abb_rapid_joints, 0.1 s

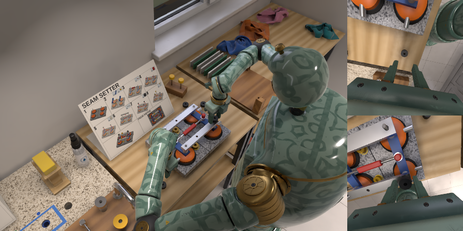R joints 75 51 -87 133 107 -109 137, 328 -183 151, 0 0 -100, -34 -94 0, 41. L joints 64 40 -71 117 109 -121 9, 395 155 141, 0 0 -100, -97 26 0, 38. Torso joints 367. Base. Camera 114 613 1123, 30 -57 -77, -87 -49 2
T_ROB_R: MoveAbsJ [74.8,50.8,-86.6,133.4,106.7,-108.8,137.4], vmax, fine, tool0;
T_ROB_R: g_MoveTo 40.7;
T_ROB_L: MoveAbsJ [63.8,39.8,-71.2,117.1,109.0,-121.3,8.6], vmax, fine, tool0;
T_ROB_L: g_MoveTo 37.8;
Set_torso [366.7];
Set_base [0.0,0.0,0.0];

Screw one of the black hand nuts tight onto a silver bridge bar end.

T_ROB_R: MoveAbsJ [73.3,50.7,-84.7,133.3,107.4,-110.4,110.8], vmax, fine, tool0;
Set_base [-0.1,0.1,0.0];
